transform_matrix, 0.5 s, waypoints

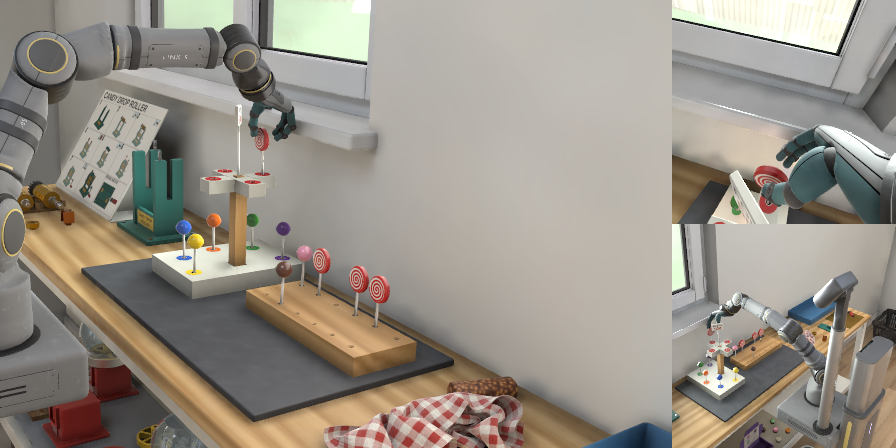R 611 171 297, 3 53 -85, 98 -17 -7, 31, tips 13 18 104, 18 61 106, 4 61 105. Base. Camera -175 -1154 546, 56 78 -26, 82 -57 5
matrix: 0.176 0.984 0.032 0.611 0.831 -0.166 0.531 0.171 0.528 -0.067 -0.847 0.297; gripper: 0.031; thumb: 0.013 0.018 0.104; index: 0.018 0.061 0.106; middle: 0.004 0.061 0.105
base: 0.000 0.000 0.000

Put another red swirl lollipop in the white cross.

matrix: 0.116 0.993 -0.001 0.581 0.940 -0.109 0.322 0.108 0.320 -0.038 -0.947 0.310; gripper: 0.032; thumb: 0.013 0.017 0.104; index: 0.017 0.062 0.106
base: 0.001 0.000 -0.001
